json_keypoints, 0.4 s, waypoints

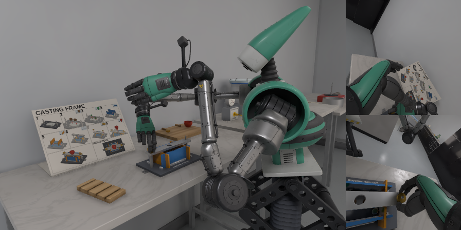R 517 101 99, 0 -1 -100, -52 86 -1, 25, tips 15 23 124, 24 63 126, 6 64 125, -10 40 65, -21 39 59. L 465 253 373, 68 -70 -23, -69 -71 14, 96, tips 15 12 123, 21 -106 124, 4 -106 125, -13 -107 122, -28 -104 102. Base. Camera 127 1030 455, 29 -93 -21, -96 -29 -4
{"right": {"points": [517.6, 102.7, 218.8, 528.7, 82.0, 99.0, 505.5, 120.7, 98.6], "thumb": [15.2, 23.3, 123.7], "index": [24.1, 63.1, 125.7], "middle": [5.9, 63.7, 125.4], "ring": [-9.8, 40.2, 65.1], "little": [-21.4, 39.2, 58.5]}, "left": {"points": [383.4, 337.1, 400.6, 425.1, 211.9, 381.3, 504.8, 294.7, 365.3], "thumb": [15.0, 12.0, 123.1], "index": [21.1, -105.7, 124.2], "middle": [4.0, -106.2, 125.3], "ring": [-12.6, -106.9, 121.5], "little": [-28.1, -104.4, 102.2]}, "base": [0.0, 0.0, 0.000]}

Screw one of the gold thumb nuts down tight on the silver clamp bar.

{"right": {"points": [517.5, 101.7, 219.5, 532.3, 75.1, 99.7, 501.9, 125.8, 99.3], "thumb": [15.1, 18.1, 124.7], "index": [23.7, 72.4, 125.2], "middle": [5.9, 73.2, 124.9], "ring": [-9.8, 40.3, 65.4], "little": [-21.3, 39.2, 59.2]}, "left": {"points": [383.7, 336.6, 400.6, 425.4, 211.5, 381.2, 505.0, 294.3, 365.3]}, "base": [0.2, 0.0, 0.000]}
